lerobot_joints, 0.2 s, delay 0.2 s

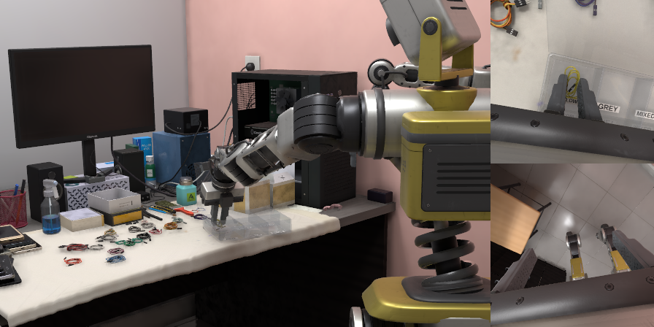R joints 97 2 -85 85 -83 96 -96, 397 68 240, 0 0 -100, 0 -100 0, 110. L joints 60 32 -36 30 40 -61 16, 633 481 29, 36 18 -91, 44 -90 0, 16. Torso joints 384. Camera -1157 265 544, 98 8 -19, 7 -100 -2
{"right_j1.pos": 97.0, "right_j2.pos": 2.2, "right_j3.pos": -84.8, "right_j4.pos": 85.1, "right_j5.pos": -83.4, "right_j6.pos": 96.0, "right_j7.pos": -96.4, "right_grip.pos": 100, "left_j1.pos": 59.8, "left_j2.pos": 32.0, "left_j3.pos": -36.0, "left_j4.pos": 30.1, "left_j5.pos": 40.3, "left_j6.pos": -61.4, "left_j7.pos": 15.6, "left_grip.pos": 15, "t1.pos": 384.0}

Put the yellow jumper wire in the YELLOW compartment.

{"right_j1.pos": 97.0, "right_j2.pos": 2.2, "right_j3.pos": -84.8, "right_j4.pos": 85.1, "right_j5.pos": -83.4, "right_j6.pos": 96.0, "right_j7.pos": -96.4, "right_grip.pos": 100, "left_j1.pos": 59.9, "left_j2.pos": 31.2, "left_j3.pos": -35.9, "left_j4.pos": 27.9, "left_j5.pos": 40.3, "left_j6.pos": -59.9, "left_j7.pos": 14.8, "left_grip.pos": 29, "t1.pos": 384.0}
